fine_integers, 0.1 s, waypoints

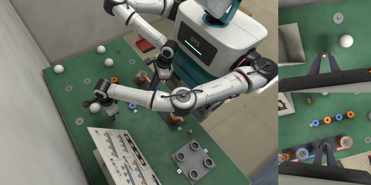R 282 -66 89, 18 -8 -98, -39 -92 0, 15. L 554 -50 37, 1 0 -100, 1 -100 0, 31. Base. Camera 639 329 848, -30 -44 -85, -84 54 1
28157,-6609,8926,30250,-6108,2966,1547,55419,-4973,3680,-31414,-89,-103,3130,0,0,0

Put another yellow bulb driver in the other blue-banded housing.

28172,-6617,8754,30327,-6003,3028,2547,55394,-5014,3667,-31395,-97,-5,30,-10,-5,-4
